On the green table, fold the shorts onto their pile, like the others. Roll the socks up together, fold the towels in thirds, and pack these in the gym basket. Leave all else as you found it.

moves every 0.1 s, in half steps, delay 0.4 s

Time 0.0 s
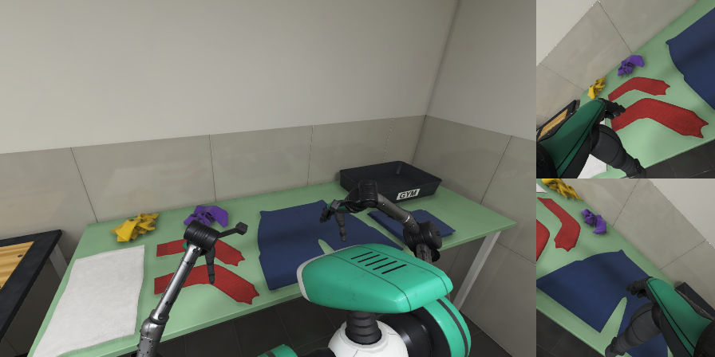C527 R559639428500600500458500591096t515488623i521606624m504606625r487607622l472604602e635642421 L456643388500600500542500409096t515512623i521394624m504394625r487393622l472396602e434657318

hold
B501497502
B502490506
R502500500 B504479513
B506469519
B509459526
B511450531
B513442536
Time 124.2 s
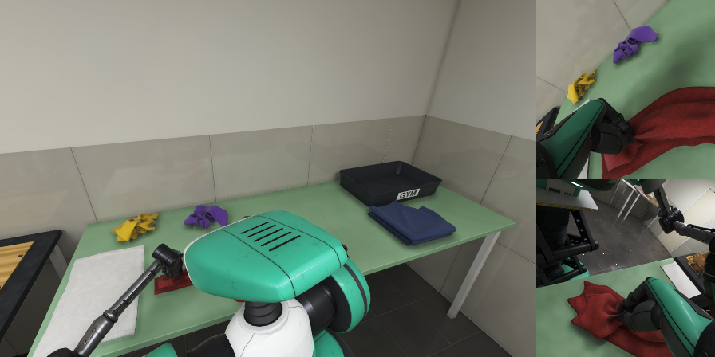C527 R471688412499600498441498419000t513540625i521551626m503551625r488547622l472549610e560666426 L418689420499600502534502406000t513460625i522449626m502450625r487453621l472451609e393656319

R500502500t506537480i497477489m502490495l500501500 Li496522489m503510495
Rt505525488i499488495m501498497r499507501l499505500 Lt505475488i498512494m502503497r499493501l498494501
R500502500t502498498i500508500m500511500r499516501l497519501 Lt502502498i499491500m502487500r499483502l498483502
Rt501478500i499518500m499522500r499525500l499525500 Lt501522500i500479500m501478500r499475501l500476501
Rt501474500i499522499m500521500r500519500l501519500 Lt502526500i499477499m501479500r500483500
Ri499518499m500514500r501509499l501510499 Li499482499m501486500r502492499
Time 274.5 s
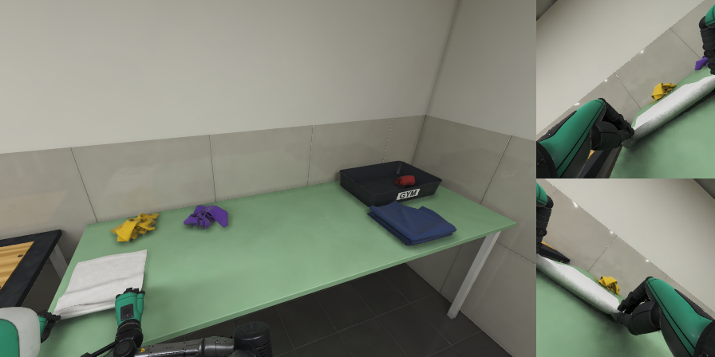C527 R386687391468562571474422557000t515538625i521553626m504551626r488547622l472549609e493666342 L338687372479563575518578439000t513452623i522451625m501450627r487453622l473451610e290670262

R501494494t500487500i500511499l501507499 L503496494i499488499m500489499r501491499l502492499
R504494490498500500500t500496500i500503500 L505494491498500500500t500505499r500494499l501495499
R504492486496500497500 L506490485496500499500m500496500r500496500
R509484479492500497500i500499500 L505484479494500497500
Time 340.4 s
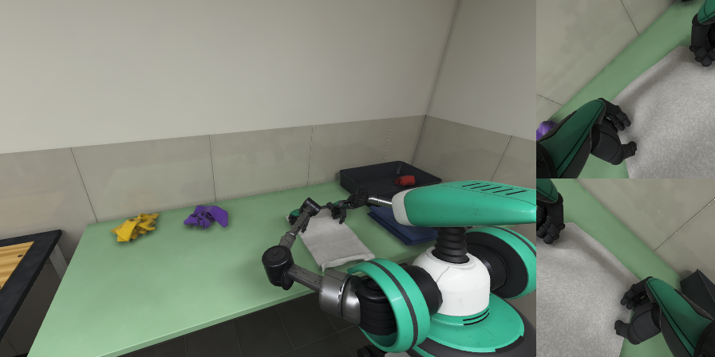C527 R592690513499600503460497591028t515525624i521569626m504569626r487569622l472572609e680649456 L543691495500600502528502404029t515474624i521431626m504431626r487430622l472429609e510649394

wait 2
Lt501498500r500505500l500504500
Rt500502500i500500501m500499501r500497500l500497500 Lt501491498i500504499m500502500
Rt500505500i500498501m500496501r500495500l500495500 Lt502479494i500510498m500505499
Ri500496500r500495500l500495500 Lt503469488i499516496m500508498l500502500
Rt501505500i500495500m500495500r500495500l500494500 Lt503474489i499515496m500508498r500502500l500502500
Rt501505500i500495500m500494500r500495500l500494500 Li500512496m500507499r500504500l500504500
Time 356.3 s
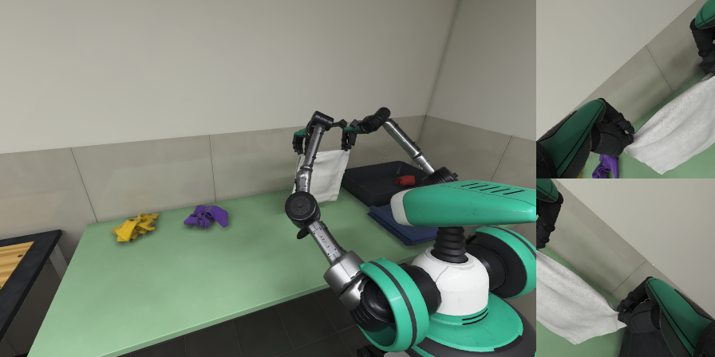C527 R590595519491598520460478589000t515541624i522552626m504551625r488547622l472549609e661606454 L541595501494598520527521406000t515460624i523447626m503449625r487453621l472451609e527605405

hold
hold
hold
hold
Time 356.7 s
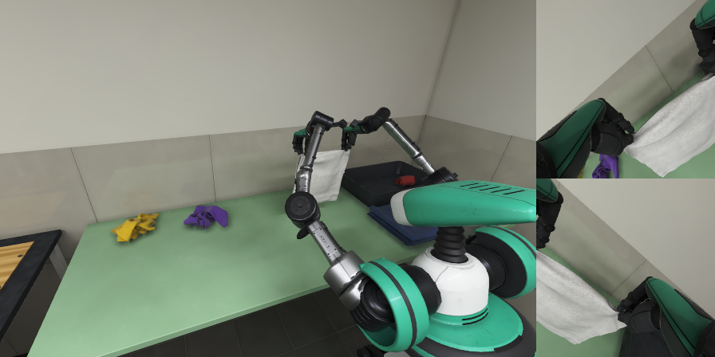C527 R590595519491598520460478589000t515541624i522552626m504551625r488547622l472549609e661606454 L541595501494598520527521406000t515460624i523447626m503449625r487453621l472451609e527605405

hold
hold
hold
hold
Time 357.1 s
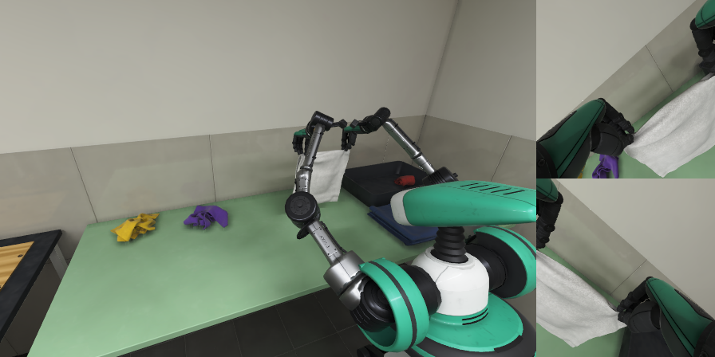C527 R590595519491598520460478589000t515541624i522552626m504551625r488547622l472549609e661606454 L541595501494598520527521406000t515460624i523447626m503449625r487453621l472451609e527605405

hold
hold
hold
hold
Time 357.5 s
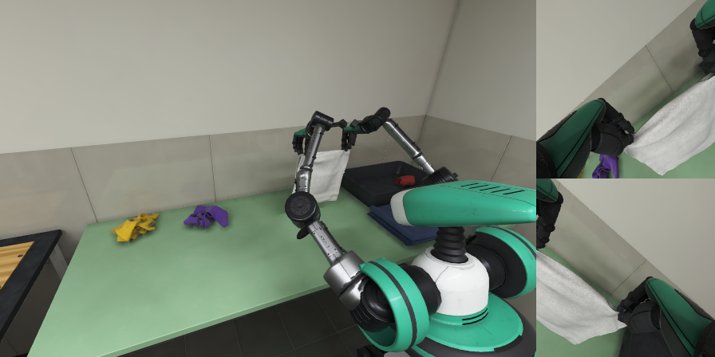C527 R590595519491598520460478589000t515541624i522552626m504551625r488547622l472549609e661606454 L541595501494598520527521406000t515460624i523447626m503449625r487453621l472451609e527605405

hold
hold
hold
hold
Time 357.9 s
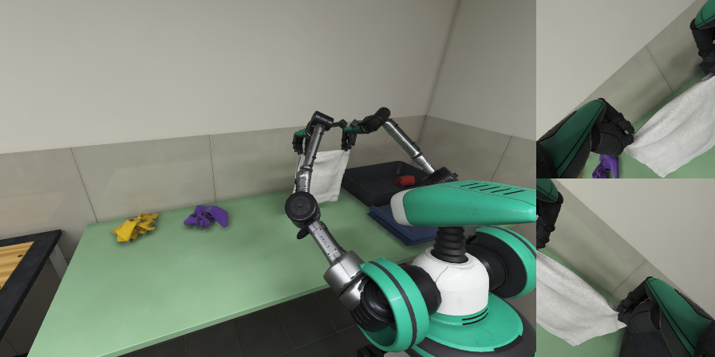C527 R590595519491598520460478589000t515541624i522552626m504551625r488547622l472549609e661606454 L541595501494598520527521406000t515460624i523447626m503449625r487453621l472451609e527605405

hold
hold
hold
B501497500
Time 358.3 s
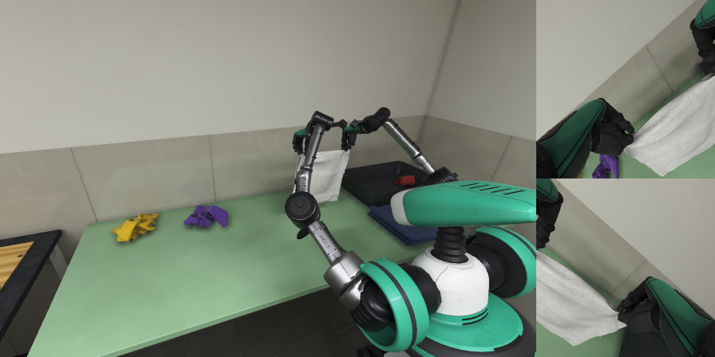C527 R590595519491598520460478589000t515541624i522552626m504551625r488547622l472549609e661606454 L541595501494598520527521406000t515460624i523447626m503449625r487453621l472451609e527605405

B502491500
B503483501
B504474501
R508500503 B505466500
B506458500
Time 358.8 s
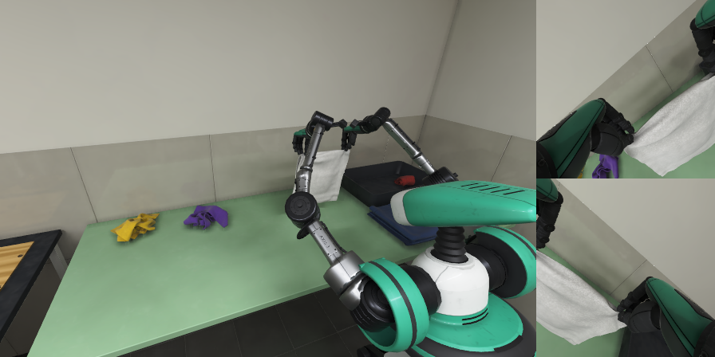C527 R590595519491598520460478589000t515541624i522552626m504551625r488547622l472549609e661606454 L541595501494598520527521406000t515460624i523447626m503449625r487453621l472451609e528605405

B507451501
B508444502
B509439501
B510434501
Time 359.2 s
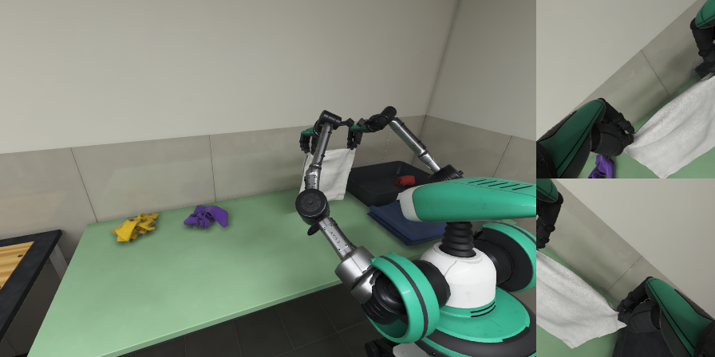C527 R600595525491598520460478589000t515541624i522552626m504551625r488547622l472549609e669606459 L551595507494598520527521406000t515460624i523447626m503449625r487453621l472451609e536605410

B511430501
B511427502
B512425502
B512424501
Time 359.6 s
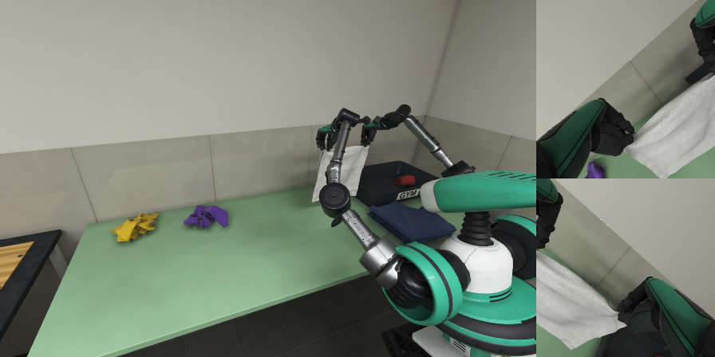C527 R619595536491598520460478589000t515541624i522552626m504551625r488547622l472549609e688606469 L571595518494598520527521406000t515460624i523447626m503449625r487453621l472451609e555605420

B511425501
B511426501
B511429502
B511432501
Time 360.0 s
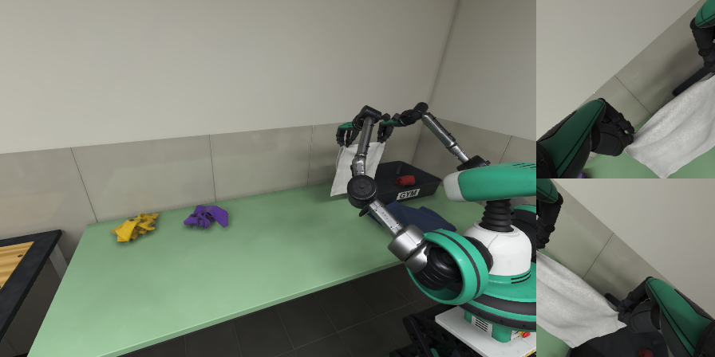C527 R645595551491598520459478589000t515541624i522552626m504551625r488547622l472549609e713606484 L597595532493598520528521406000t515460624i523447626m503449625r487453621l472451609e581605434

B509437501
B509442501
B508448501
B507454501
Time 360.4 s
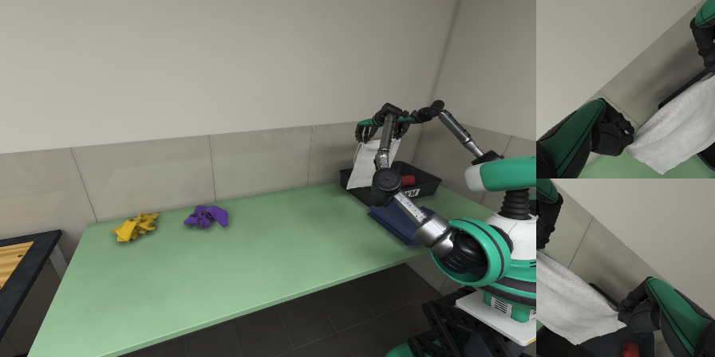C527 R671595565491598520459478588000t515541624i522552626m504551625r488547622l472549609e740606499 L623595546493598520528521406000t515460624i523447626m503449625r487453621l472451609e607605448

B505462501
B504470501
B503479500
B502488500
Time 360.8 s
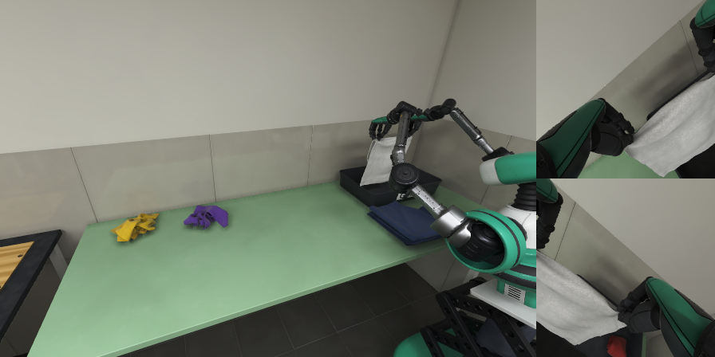C527 R691595577491598520459478588000t515541624i522552626m504551625r488547622l472549609e760606511 L642595558493598520528521407000t515460624i523447626m503449625r487453621l472451609e628605460

hold
hold
hold
hold
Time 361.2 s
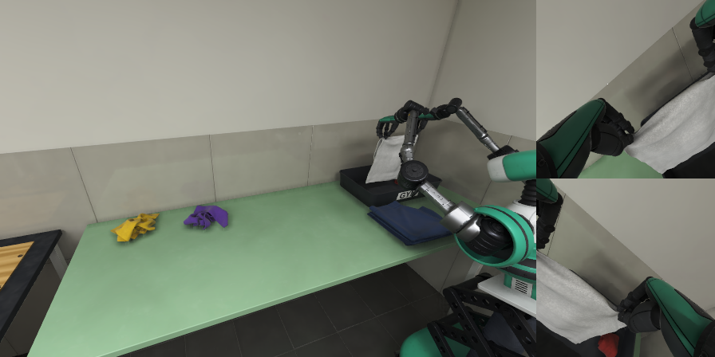C527 R701595582490598520459478588000t515541624i522552626m504551625r488547622l472549609e772606517 L652595563493598520529521407000t515460624i523447626m503449625r487453621l472451609e639605466

hold
hold
hold
hold
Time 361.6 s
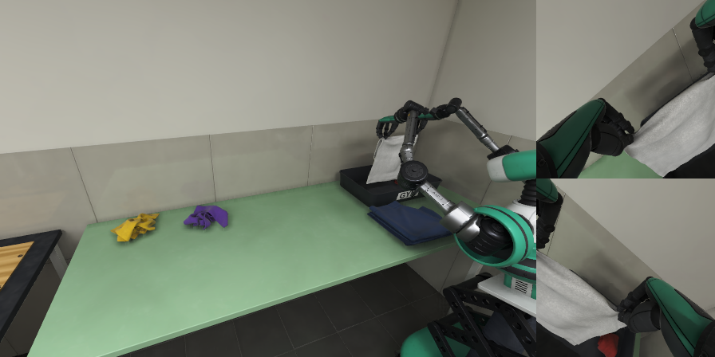C527 R700595582491598520458478588000t515541624i522552626m504551625r488547622l472549609e773606518 L652595563493598520529521407000t515460624i523447626m503449625r487453621l472451609e640605467

hold
hold
hold
hold
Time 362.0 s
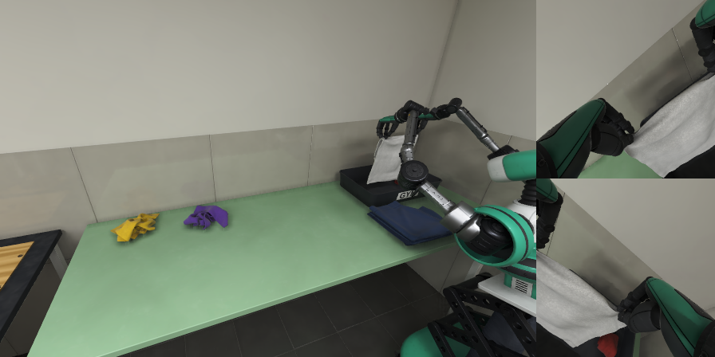C527 R700595582491598520459478588000t515541624i522552626m504551625r488547622l472549609e773606518 L652595563493598520529521407000t515460624i523447626m503449625r487453621l472451609e640605467

hold
hold
hold
hold
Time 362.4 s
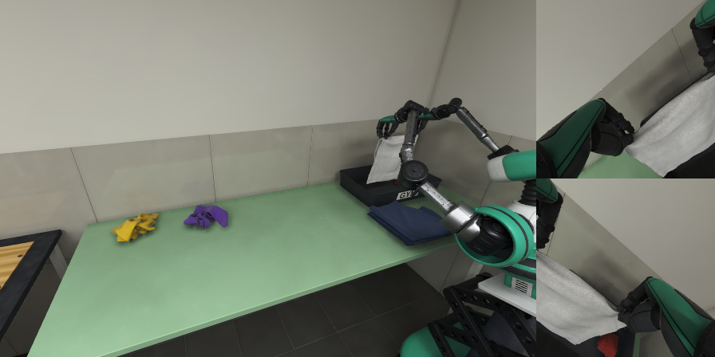C527 R700595582491598520459478588000t515541624i522552626m504551625r488547622l472549609e772606518 L652595563493598520529521407000t515460624i523447626m503449625r487453621l472451609e640605467

hold
R501504506 L501504506
R500508514502500500500 L500510514502500500500
R500516524 L500520526
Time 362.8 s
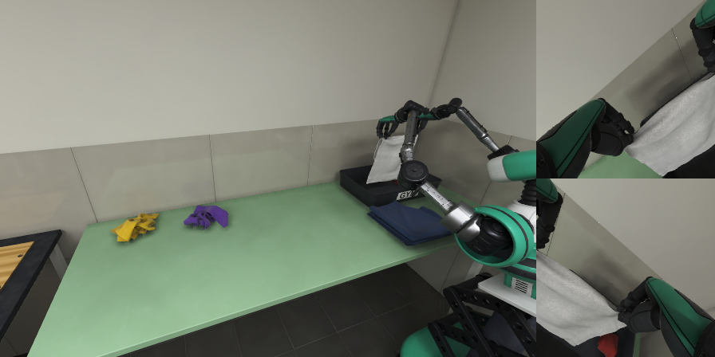C527 R700595582491598520459478588000t515541624i522552626m504551625r488547622l472549609e772606518 L652595563493598520529521407000t515460624i523447626m503449625r487453621l472451609e640605467

R501520533504502501500 L501524535504502501500
R500522536504502503500 L500526538
R502522537 L500526538504500501500
R501520535504500503500 L500526538506500503500
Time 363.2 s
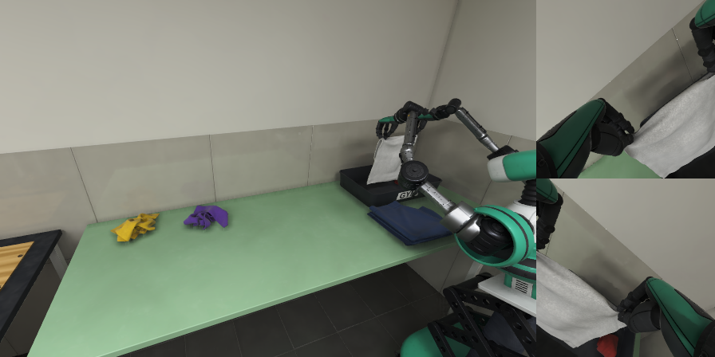C527 R700596584490597520459477588000t515541624i522552626m504551625r488547622l472549609e772607518 L652597565493598521529522407000t515460624i523447626m503449625r487453621l472451609e641606467

R501520535 L500526536
R501522535504502501500 L500528536504502501500
R501522535504502501500 L500528536504502501500
R499526532 L499532534
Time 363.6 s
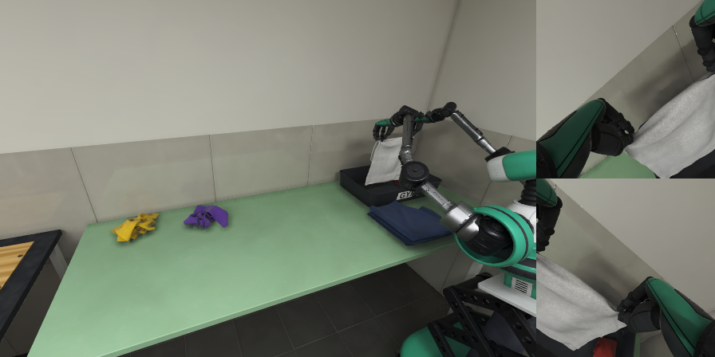C527 R700601591490597522460476588000t515541624i522552626m504551625r488547622l472549609e771609519 L652602573493597523528524407000t514460624i523447626m503449625r487453621l472451609e644608470

R498530528504500503500 L495534530504500501500
R494536523 L494538525504500501500
R493538521 L492540523
R493538519502500500500 L493540521
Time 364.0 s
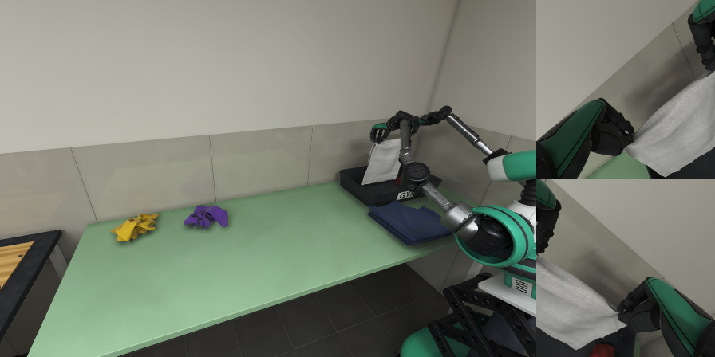C527 R700606598489596524460473588000t514541624i522552626m504551625r488547622l472549609e770611519 L652608580493597525527526407000t514460624i523447626m503449625r487453621l472451609e647610473

R493538519 L491540521502500500500
R496540516 L493542517
R496542512 L496542512
R500542502 L500542500
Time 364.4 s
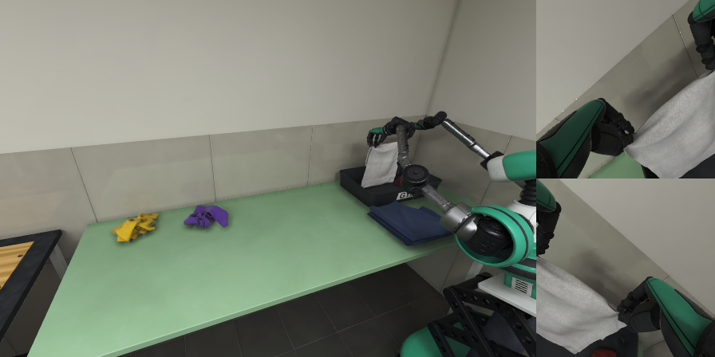C527 R699613604488596526461472588000t514541624i522552626m504551625r488547622l472549609e769614520 L651616586493596527527528408000t514460624i523447626m503449625r487453621l472451609e649613475

R504542490498500500500e525522508 L502542490498500500500e471524491
R507540481496500497500 L505540481496500499500
R510534475496500497500 L508536475496500499500
R512534472494500497500 L511534471496500499500
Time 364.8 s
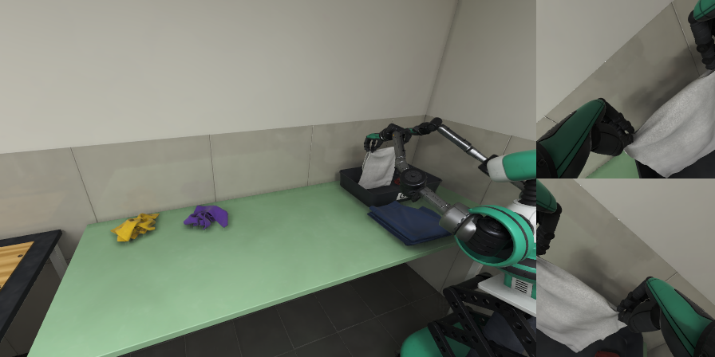C527 R698622607488596526461471587000t514541624i522552626m504551625r488547622l472549609e769619521 L650624589493596527527528408000t514460624i523447626m503449625r487453621l472451609e648618476

R512534472494500499500 L511534471494500499500
R513534470494500499500 L511532471494500499500
R513532470494500497500 L511532469494500499500
R513530470494500497500 L511532469494500497500
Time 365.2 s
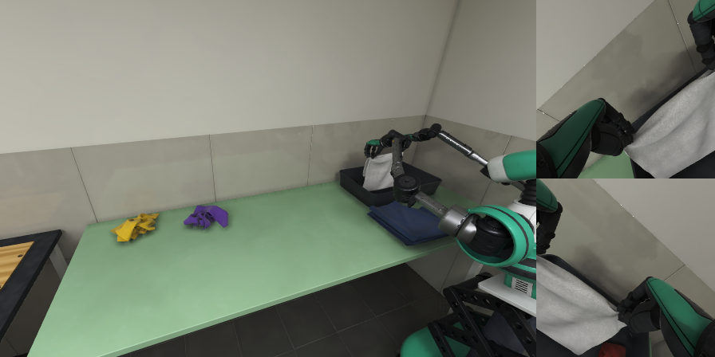C527 R699630603490596524460473588000t514541624i522552626m504551625r488547622l472549609e775624522 L651633585493596526527527407000t514460624i523447626m503449625r487453621l472451609e642623473

R511530469494500497500 L511532469494500497500
R511532469494500497500 L509532469494500499500
R513532470494500497500 L511532469494500499500
R513534470494500497500 L511532469492500499500e480512483
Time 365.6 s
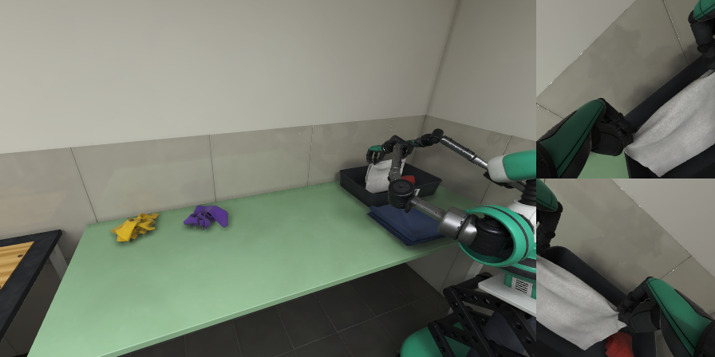C527 R702637597491597521460477589000t514541624i522552626m504551625r488547622l472549609e781629523 L654640579493597522527523407000t514460624i523447626m503449625r487453621l472451609e637628470

R513532470494500499500e527510498 L511532469e482510485
R513532470494500497500 L511530469494500497500
R513530470494500497500 L511532469494500497500
R513532470494500497500 L511532469492500499500
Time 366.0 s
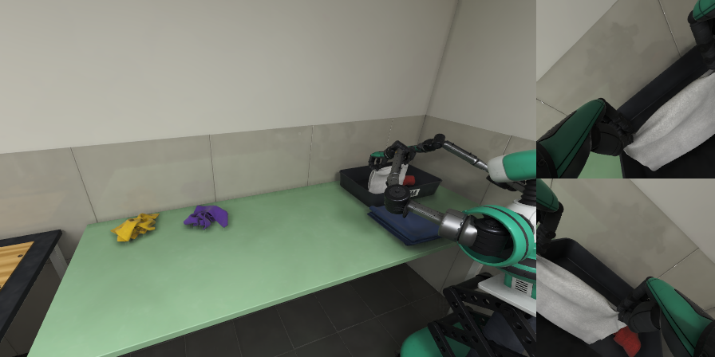C527 R704643590493598518460481589000t514541624i522552626m504551625r488547622l472549609e786633523 L656646573495598519528519406000t514460624i523447626m503449625r487453621l472451609e632632467

R511532471494500499500 L511532469494500499500
R512532472494500497500 L511532469494500499500
R512530472494500497500 L511530471494500499500
R510522477494500497500 L507522479
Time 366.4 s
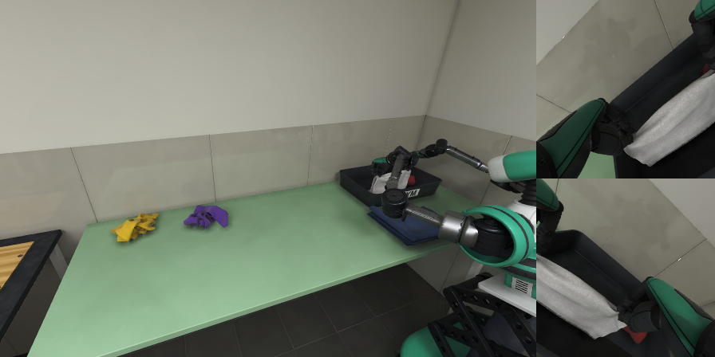C527 R706650584494599514460484590000t514541624i522552626m504551625r488547622l472549609e791635522 L658653566496599515528516405000t514460624i523448626m503449625r487453621l472451609e629635464

R506514487 L504514486496502499500
R503506494 L501506492
hold
R500498498
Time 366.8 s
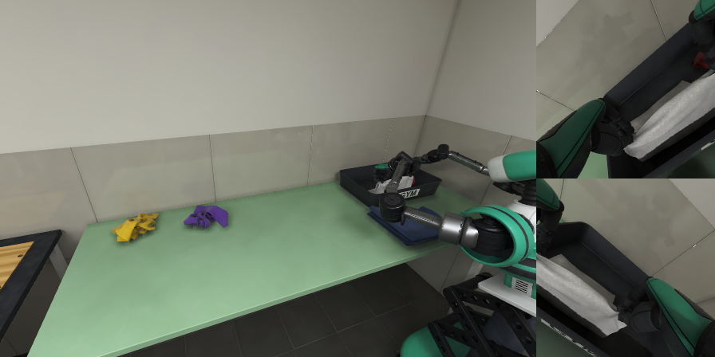C527 R708657578495599511459488591000t514541624i522552626m504551625r488547622l472549609e795639521 L660659561497599511528512405000t514460624i523448626m503449625r487453621l472451609e626638462

hold
hold
L500498500
hold
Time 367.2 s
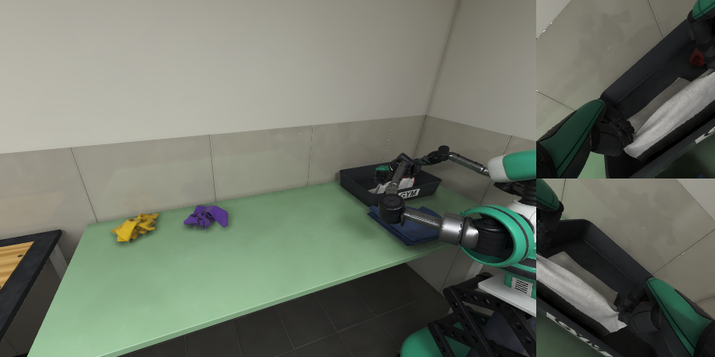C527 R709658577496599510459489591000t514541624i522552626m504551625r488547622l472549609e797640521 L661661559497599510528511404000t514460624i523448626m503449625r487453621l472451609e625639461

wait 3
R497502508 L495502505
R492508515498498500500 L490506513498498498500
R488516522496498499500 L486512522496498497500
R486522528 L486518528
R487524530498500498500 L487522530498502500500
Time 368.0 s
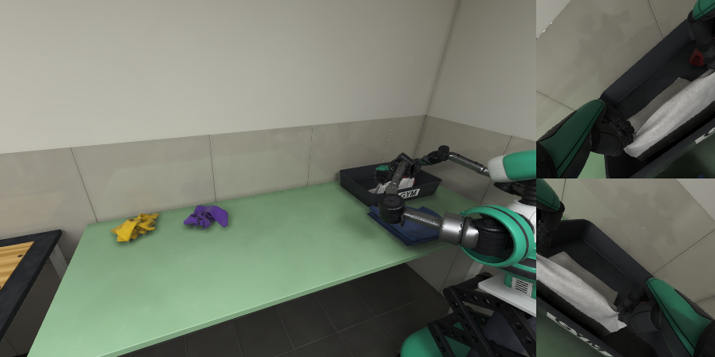C527 R709658577496599510459489591000t514541624i522552626m504551625r488547622l472549609e796639521 L661661559497599510528510404000t514460624i523448626m503449625r487453621l472451609e625639461

R489526529498500498500 L488524528498500500500
R489528529 L490524527498500500500
R489530529498500500500 L490526527498500500500
R489528531 L489526529
